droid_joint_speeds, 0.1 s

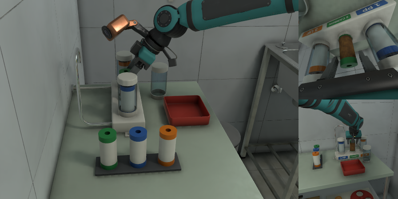R joints -18 11 99 25 39 -42, 812 311 124, 42 42 -80, -70 71 0, 59. Camera 157 878 536, 60 -62 -50, -71 -71 3

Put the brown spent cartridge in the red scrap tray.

[0.00, 0.00, 0.00, 0.00, 0.00, 0.00, 0.47]
